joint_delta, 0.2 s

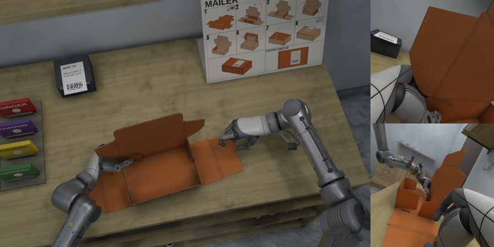R joints 30 48 -21 74 118 -79 -70, 598 -299 50, -11 49 -87, 22 86 46, 28, tips 15 19 123, 17 80 124, 6 47 80, -11 43 71. L joints 17 22 -34 99 41 -28 56, 639 19 43, 7 -89 -46, -100 -3 -7, 2, tips 16 -34 133, 24 -52 135, 3 -52 135, -11 -51 129. Torso joints 755. Base. Camera 162 -68 1298, 40 -8 -91, -20 -98 0

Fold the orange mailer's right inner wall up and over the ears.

R510500497493486457424499t500501500i500501500m500500500r500500500 L499497496491499501496498t503471489i496519492m502510495r500501499 B500500500
